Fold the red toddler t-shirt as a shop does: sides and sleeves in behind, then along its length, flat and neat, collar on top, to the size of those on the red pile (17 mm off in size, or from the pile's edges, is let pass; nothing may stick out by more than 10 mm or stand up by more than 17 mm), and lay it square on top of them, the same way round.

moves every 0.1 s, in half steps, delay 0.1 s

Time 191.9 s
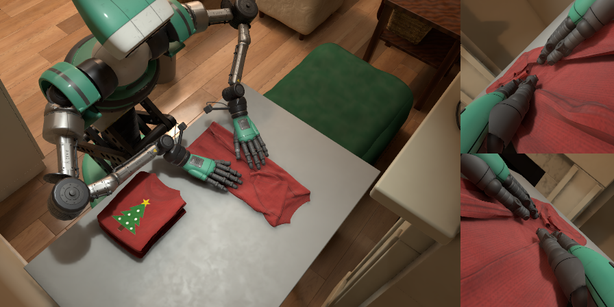C556 R500803432532594491590467472029t556604574i527644596m504652603r482645597l460623585e406746381 L525804459512594469466533588029t555396574i527357598m504348603r483357599l460377585e522745577

R500464500m500501499 L500462500i500499499r500499499
R500468500m500503497r500501499 L498468498i500499498m500498498r500498498
R500478502r500501498 L500478498i500499498m500497496
R500490500 L500490500
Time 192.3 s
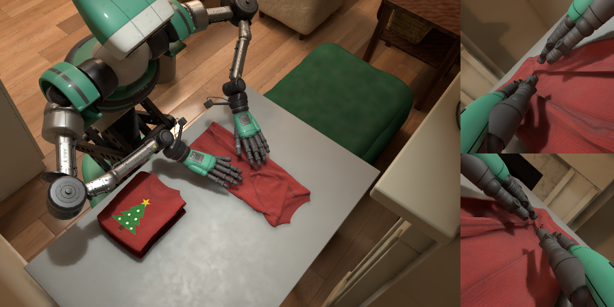C556 R500796432531595491590467472029t556604574i527644597m504653603r482646597l460623585e406743380 L525797459511595470466532589029t555396574i527357597m504348604r482356598l460377585e522743578

hold
Rr500501498
hold
B496500500
B483500500
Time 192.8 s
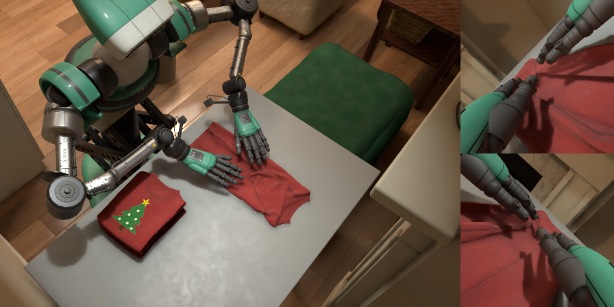C556 R500796431531595491590467472030t556604574i527644597m504653602r482643600l460623585e405743380 L525797459511595470466532589029t555396574i527357597m504347602r482355597l460377585e522743578

Rr500503497 B467500501
B457500501
Rr500503497 B457500501
Rr500502497 B468500500
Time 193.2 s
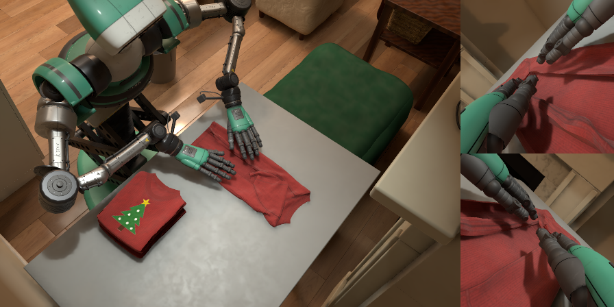C556 R490795440531594491590467472030t556604574i527644597m504653602r482645598l460623585e394743389 L515796467511595470466532588029t555396574i527357597m504347602r482355597l460377585e510743588

hold
hold
Rr500501498
Rr500501498
